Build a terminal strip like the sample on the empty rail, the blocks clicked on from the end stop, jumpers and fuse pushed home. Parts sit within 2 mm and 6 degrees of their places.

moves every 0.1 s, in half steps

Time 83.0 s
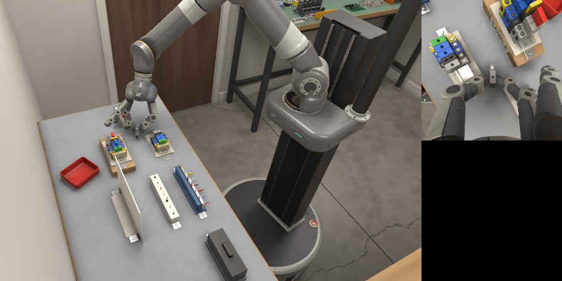C545 R451723488492593463400493505010t500484675i530608670m500517678r470595676e530593509

Rt500496500m500503500
Rt500493500i500508494m500505499r500514493
Rt500495501i500512491m500504500r500520489
Rt500496501i500512491
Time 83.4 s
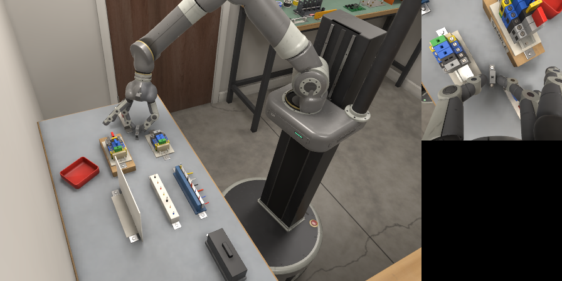C545 R451723488492593463400493505020t500478675i530617664m500521678r470610668e530593509

Ri500508493r500515490
Ri500505495r500512491
Ri500505496
R500494500r500504497
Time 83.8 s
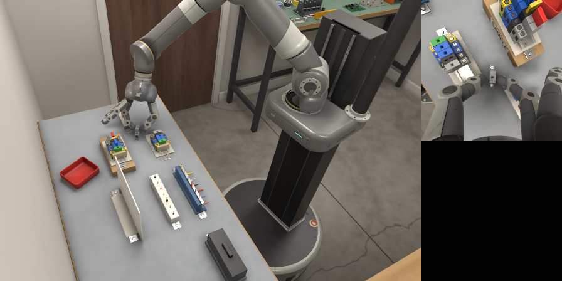C545 R451723488492593463400494505021t500477676i530620661m500521678r470622659e530593509

R500480500r500503497
R500468500502502501500t500495500i500505496m500504500r500502498
R501464498508514497500t500487500m500512500
R500468496514528494500t500480500i500502498m500519500
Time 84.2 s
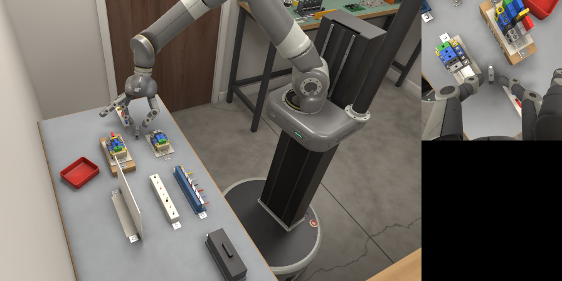C545 R451716488490594467401494513036t500470676i530625657m500528678r470624657e533590506

R502480492517548493500m500516500
R502488492517564493500
R501492494516572490500
R500496496515576488500
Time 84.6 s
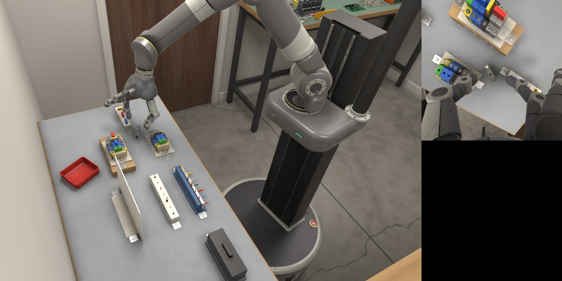C545 R451714487486598485418497558061t500457676i530625657m500541678r470625657e538585492

R498498495512580486500
R499498493510584485500
R497498492509584482500
R497504492506584480500
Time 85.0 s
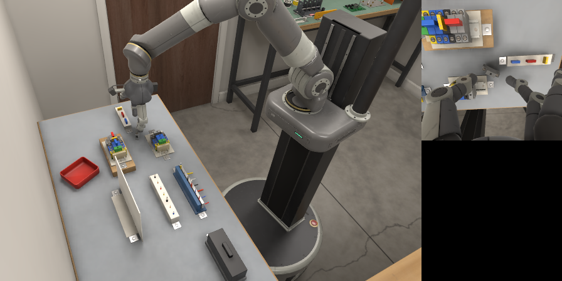C545 R451713486493600499469499595062t500456676i530625657m500541678r470625657e537588476

R496506494503570486500
R498506495501552489500
R499502497499530493500
R499502497499510497500
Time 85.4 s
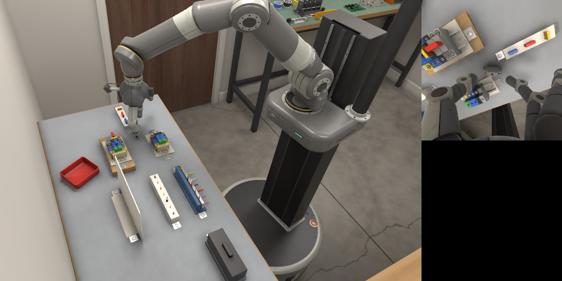C545 R450714485500600500503500600062t500456676i530625657m500541678r470625657e534594469

hold
hold
R500502500
R501520503
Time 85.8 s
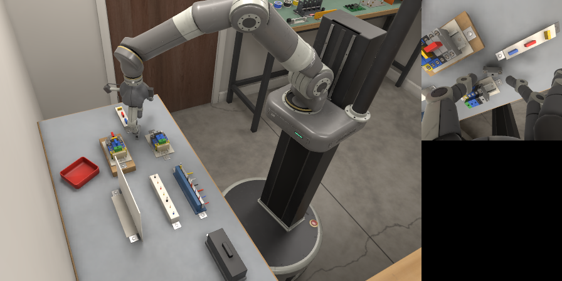C545 R450715485500600500503500600062t500456676i530625657m500541678r470625657e533594469

R500540504500498500500
R499544502
R500536500t500504500m500496500
R502528501t500507500m500493500
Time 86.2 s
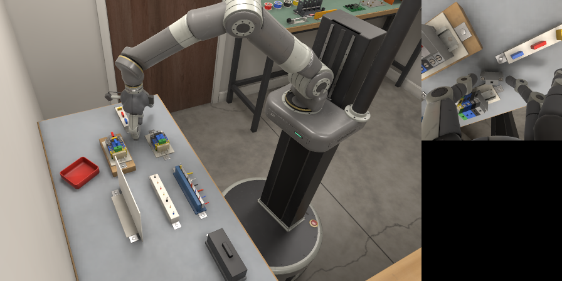C545 R451724485501600500502500600059t500458676i530625657m500540678r470625657e530598468

R500520500t500509499i500497502m500487498r500497502
Rt500503500i500499500m500497500r500500499
Rt500504499m500495499r500501499
R502502501t500516496i500497503m500476493r500497503
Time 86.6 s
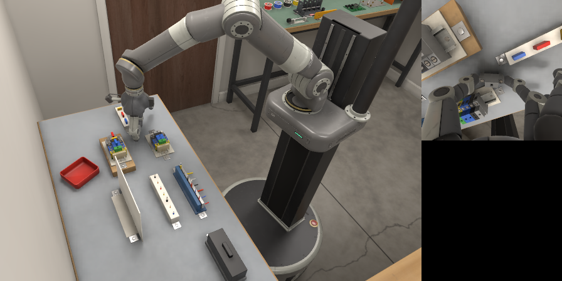C545 R450726485500600500502500600050t500462676i530623657m500535678r470624657e529599468

Rt500528491m500458483
R500498500t500533488i500493506m500452478r500492506
R500486500i500492506r500492506
R502474501500508500500t500533488i500492506m500452478r500492506
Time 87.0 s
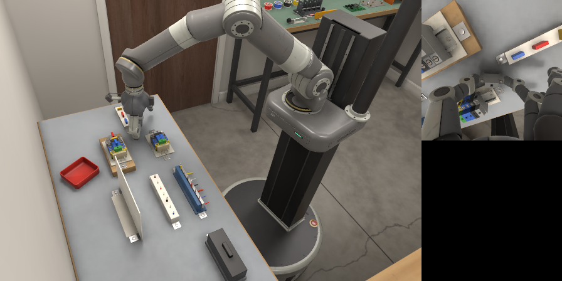C545 R450724485500600500503500600047t500464675i530615664m500534677r470615664e530599468

R513468500500532500500i500492505r500492505
R529470497500558500500i500492505r500492505
R539478495500576500500i500492505r500492505
R544488493500584500500i500492505r500492505
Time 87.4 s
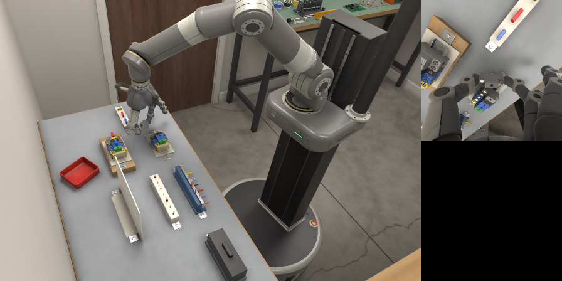C545 R457718485500600500548500588047t500464675i530606670m500534677r470606671e535594464

R545496492501584498500i500492505r500492505
R545502492501580498500i500491504r500491504e529492465
R537504494500560500500
R525504499500538500500i500495502r500495502
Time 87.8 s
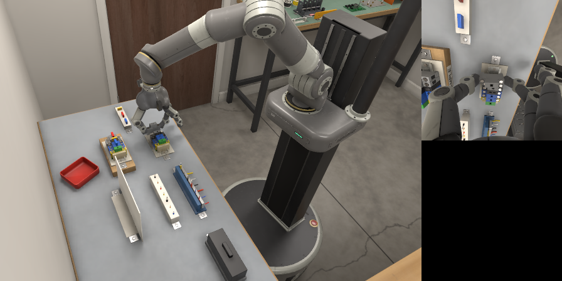C545 R466719483499600499586501551047t500464675i530596675m500534677r470596675e542592457

R513502500501518498500
R503502499
hold
hold
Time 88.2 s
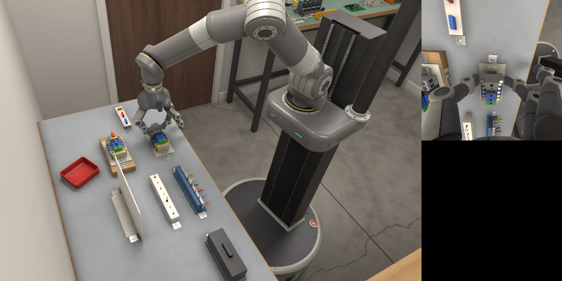C545 R467719483500600500588500547047t500464675i530595676m500534677r470594676e542593455

R505504496
R507510490
R505516491
R502518496501500498500
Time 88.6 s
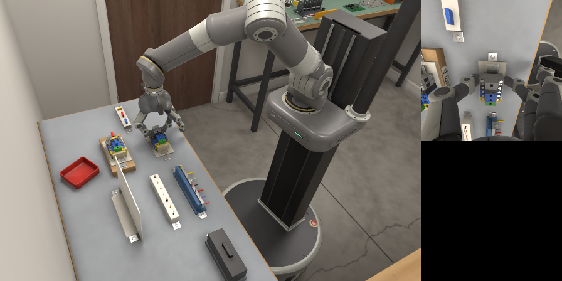C545 R468721482500600500588500547047t500464675i530595676m500534677r470594676e542593455

R502518501
R500518500
R500516500
R502518501
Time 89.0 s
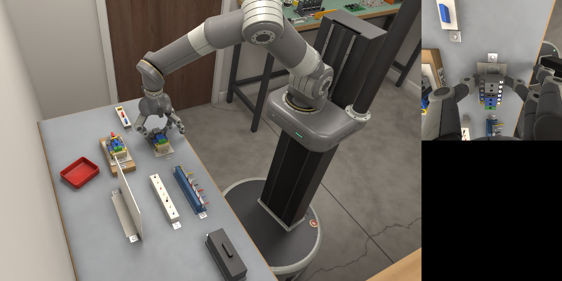C545 R468724482501600500588499547047t500464675i530595676m500534677r470594676e541595454

R500524500
R502524501
R502514501
R502504501
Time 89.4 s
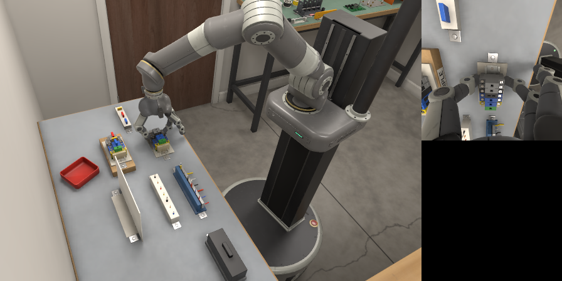C545 R468724481501600500588499547047t500464674i530595676m500534677r470594676e541595454

R502502501
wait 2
R501500503t500517496m500474492
R502498501t500501500m500499500
R500496500t500499500m500501500
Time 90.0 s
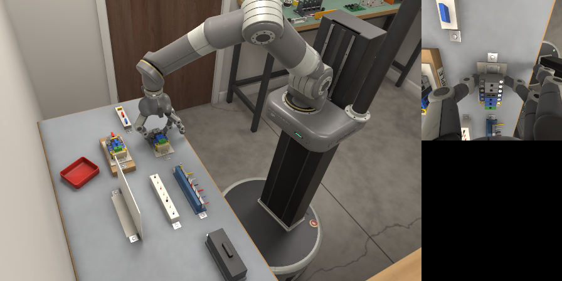C545 R468724482501600500588499547050t500462675i530595676m500535677r470594676e541595454

R500494500t500498500m500502500
R500482500t500497500m500503500
R499468502t500496500i500509496m500504500r500509496
R497454505t500495500i500519490m500504500r500519490
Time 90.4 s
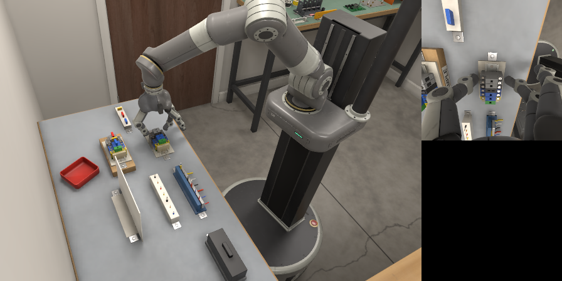C545 R468719482501600500588499547057t500459675i530600674m500539678r470599674e543593454

R490452511t500503501i500528482m500496501r500529481
R469464525501500498500t500511501i500521485m500489501
R449482539503500495500m500489500
R425504545503500495500t500512500m500487500
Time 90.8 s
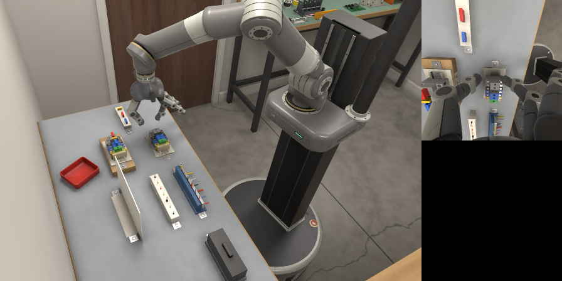C545 R459712488503600502588496547040t500467676i530623659m500530678r470624657e540594457

R411520542503500495500t500512500m500488500r500501499
R407524536502500496500t500508498i500501499m500488497r500498502
R413522529501500498500t500502500i500502498m500497500r500499500
R437516522t500504499m500494498
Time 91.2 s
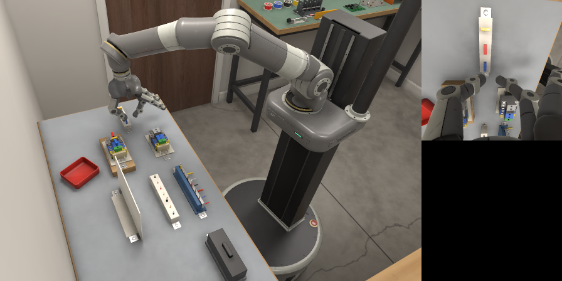C545 R440717496507600503588492547021t500475675i530622660m500519677r470623658e524609463

R460510516t500514495i500499500m500480492r500495504
R481504506t500502500i500503497m500497500r500501499
Rt500509497i500501499m500488496r500498502
Rt500495503i500505496m500512505r500503497
